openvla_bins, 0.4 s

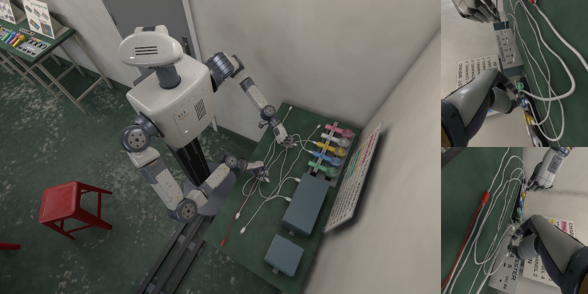R 235 162 1187, 62 76 19, 73 -65 23, 3, tips 15 34 124, 16 59 125, 6 45 62, -10 42 56, -22 41 51. L 401 -17 1266, 87 40 27, 23 -83 51, 2, tips 14 -34 124, 16 -56 125, 6 -45 62, -10 -43 56, -22 -42 51. Base. Camera 1214, -11 -50 -86

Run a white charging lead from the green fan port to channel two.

177 127 137 117 110 82 0 128 128 128 128 128 128 128 128 128 128 128 128 128 128 128 129 159 120 134 155 173 0 127 130 128 128 126 129 128 128 128 128 128 128 128 128 128 128 128 128
